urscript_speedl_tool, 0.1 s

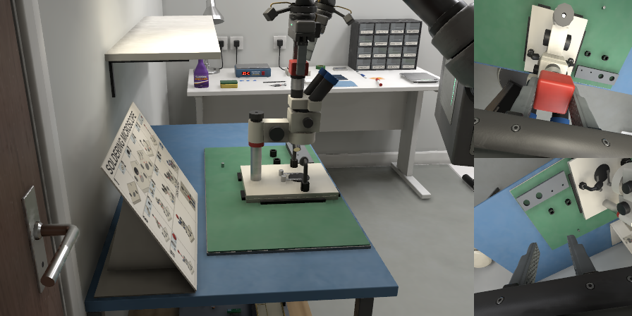R 212 256 1469, -28 95 -11, -14 -15 -98, 42. L 155 244 1227, -3 100 0, -7 0 100, 43. Camera 1360, 0 37 93, 100 1 0

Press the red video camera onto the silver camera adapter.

speedl(in_tool([0.000, 0.000, 0.000, 0.00, 0.00, 0.00]), a=5) # right
rq_move(157) # right
speedl(in_tool([0.003, -0.001, 0.024, 0.00, 0.00, 0.00]), a=5) # left
rq_move(180) # left
